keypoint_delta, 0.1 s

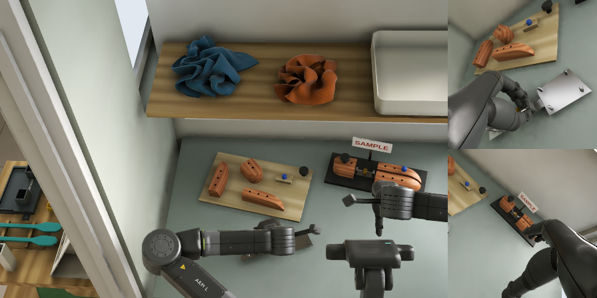R 283 1347 874, 0 100 0, 11 0 99, 96, tips 15 -12 123, 21 106 124, 4 106 125, -13 107 122, -28 104 102. L 18 1555 913, 0 100 -1, 28 -1 -96, 7, tips 15 -37 124, 24 -58 126, 7 -61 125, -10 -43 56, -22 -42 51. Base. Camera 1580, -6 77 63, 100 8 0

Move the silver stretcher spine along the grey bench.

R500500500 L500502499497500508501499494t502485495i498509497m500506498r500501500l500500500 B500500500
